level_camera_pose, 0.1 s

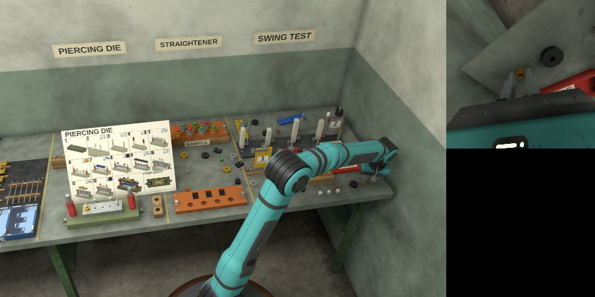R 679 1285 1246, 2 98 17, -99 0 15, 20. Base. Camera 1300, 2 67 75, 100 -3 0
R670821562502598517401500515020 B500500500

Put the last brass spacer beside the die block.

R670819561502598518401500515000
